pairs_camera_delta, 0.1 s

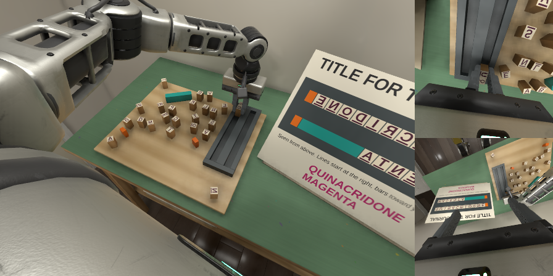R 166 -181 175, 0 60 80, -85 -42 31, 110. L 101 -93 625, 0 60 80, -90 -35 26, 17. Base. Head 32 53. Camera 495, 0 -60 -80

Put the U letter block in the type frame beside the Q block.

R: position x=+0 y=+0 z=+0 | L: position x=+0 y=+0 z=+0 grip=+11 | head pan=+0.0 tilt=-0.1
